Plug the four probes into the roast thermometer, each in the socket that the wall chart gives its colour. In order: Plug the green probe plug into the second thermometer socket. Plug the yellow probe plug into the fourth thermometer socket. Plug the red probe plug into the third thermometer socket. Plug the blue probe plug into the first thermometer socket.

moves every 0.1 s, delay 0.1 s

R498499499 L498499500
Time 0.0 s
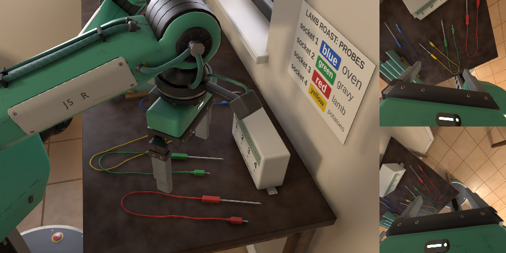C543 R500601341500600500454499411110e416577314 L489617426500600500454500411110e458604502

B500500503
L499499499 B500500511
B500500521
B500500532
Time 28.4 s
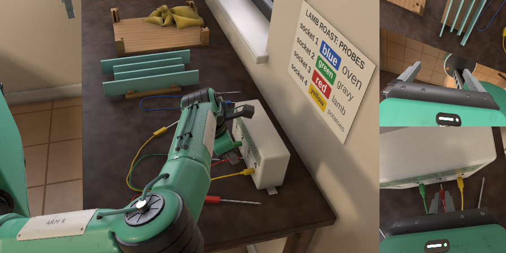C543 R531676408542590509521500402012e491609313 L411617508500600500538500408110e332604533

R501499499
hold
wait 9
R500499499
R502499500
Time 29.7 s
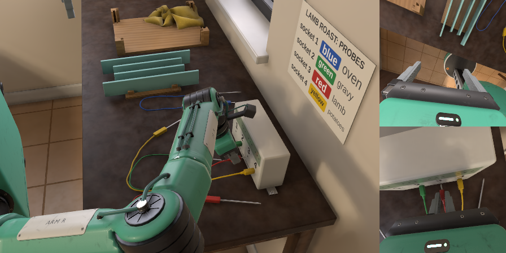C543 R532676408542590509521500402012e491609313 L411617508500600500538500408110e332604533

hold
R502500500
R503499500
R505499500
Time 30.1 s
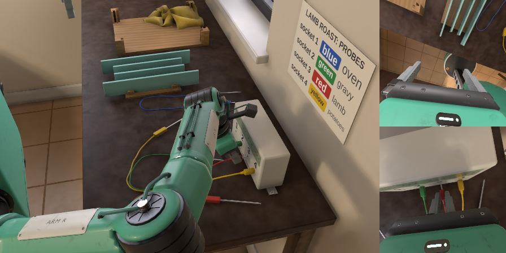C543 R533676408542590509521500402012e491609313 L411617508500600500538500408110e332604533

R505499500
R506499500
R507499500500500499500
R509499500
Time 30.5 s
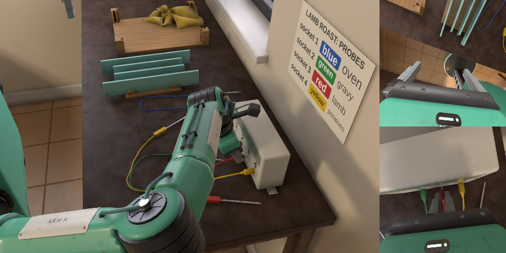C543 R534676409541591509522500402012e492610314 L410617508500600500538500408110e332604533

R509499500
R510500501
R510500501
Re499497503
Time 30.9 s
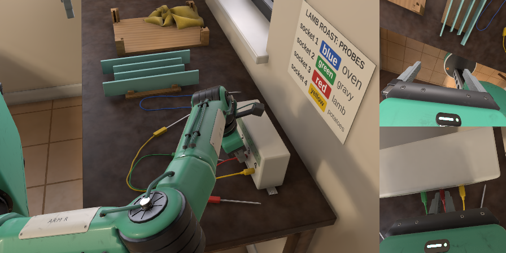C543 R537676410541591509522500402012e492611315 L410617508500600500538500408110e332604533

R503500499
R501500498
R499499498
R498499498
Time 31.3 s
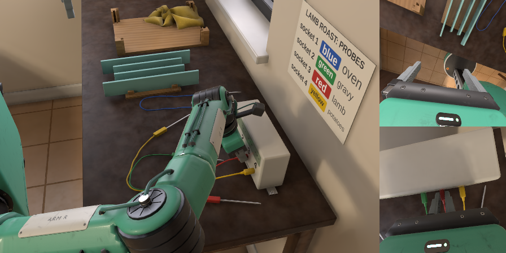C543 R537676410542591509522500402012e492610315 L411617508500600500538500408110e332604533

hold
hold
hold
hold
R498499498500500500514
